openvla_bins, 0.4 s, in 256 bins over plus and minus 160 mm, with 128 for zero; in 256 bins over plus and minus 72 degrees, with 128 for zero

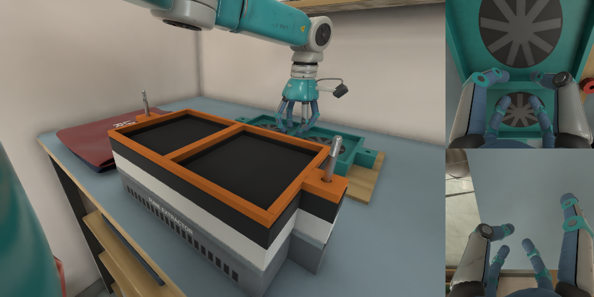R 313 -2 47, 0 89 46, 100 -5 9, 20, tips 0 -20 123, 75 0 122, 0 14 124, -32 0 123. L 190 -55 543, 0 89 45, 8 45 -89, 44, tips 0 29 123, 29 0 123, 0 -29 123, -28 0 123. Base. Head 47 27. Camera 248, 0 -89 -45

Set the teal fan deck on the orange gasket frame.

128 128 128 128 128 128 42 128 128 128 128 128 128 128 128 128 128 128 128 128 135 130 128 129 128 89 128 128 128 128 128 128 128 128 128 128 128 128 128 128 128 128 128
